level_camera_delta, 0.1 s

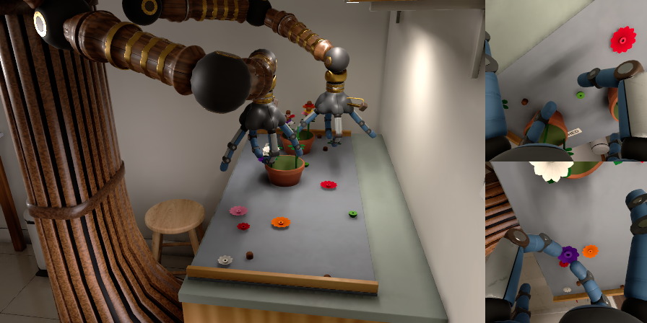R 43 510 1147, -1 100 -1, 40 -1 -92, 27, tips 0 -22 163, 123 0 173, -1 24 163, -123 0 173. L 298 554 1396, 0 100 0, 3 0 -100, 57, tips 0 38 169, 144 0 159, 0 -38 169, -145 0 157. Base. Camera 1511, -1 41 91, 100 3 0

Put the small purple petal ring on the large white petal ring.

R520483544501509499485t500503498i499500501m500494496r502500501 L500500500500500500501t500499499i502500498m500499501r500500500 B500500500
